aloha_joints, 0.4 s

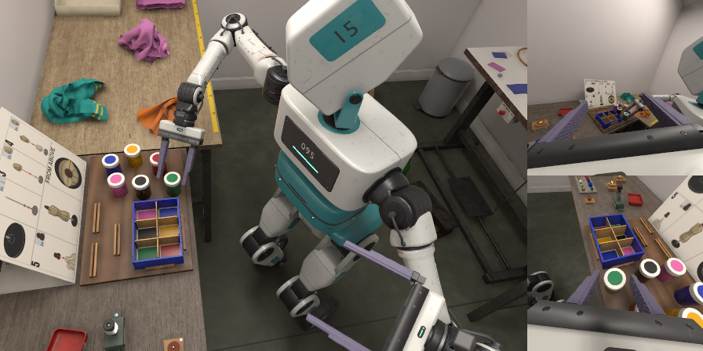R joints 97 102 -112 136 -95 39 -10, 389 -285 81, 51 44 -74, 65 -76 0, 69. L joints 17 53 43 114 -49 87 -1, 352 295 424, 39 -92 -7, -83 -39 40, 128. Torso joints 316. Base. Camera 646 393 1042, -42 -45 -79, -81 57 10
[0.296, 0.926, 0.749, 1.982, -0.853, 1.517, -0.015, 1.00, 1.685, 1.788, -1.948, 2.366, -1.663, 0.674, -0.173, 0.54, 0.316, 0.000, 0.000, 0.000]

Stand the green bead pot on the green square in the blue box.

[0.295, 0.926, 0.750, 1.982, -0.853, 1.517, -0.015, 1.00, 1.690, 1.792, -1.936, 2.370, -1.653, 0.688, -0.173, 0.34, 0.316, 0.000, 0.000, 0.000]
